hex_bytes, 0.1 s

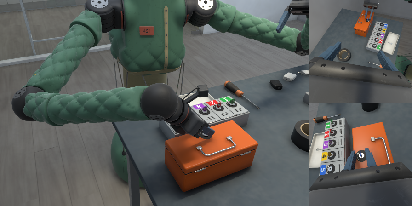R 151 485 588, 66 67 34, 46 0 -89, 28. L 456 274 826, -50 65 -57, -59 23 77, 110. Camera 606, 0 56 83, 100 -1 0

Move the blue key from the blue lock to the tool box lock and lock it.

8008057FD80080080060B800800801800800800000
